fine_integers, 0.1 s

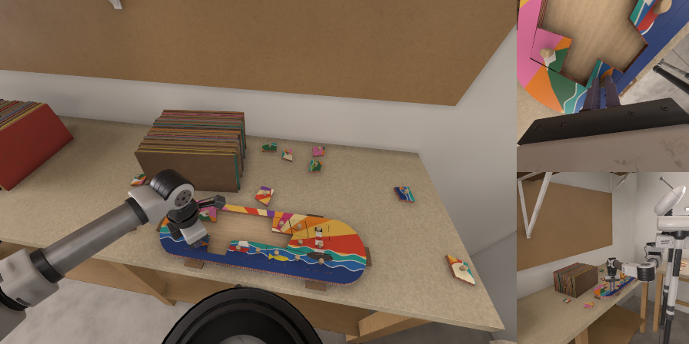R 541 106 36, 0 0 -100, -89 -45 0, 10. Base. Head -10 47. Camera 248 -14 596, 67 -12 -73, -17 -98 0
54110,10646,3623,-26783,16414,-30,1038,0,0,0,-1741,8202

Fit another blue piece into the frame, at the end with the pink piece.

54110,10646,3623,-26787,16415,-21,2438,-1,-15,-3,-1719,8202
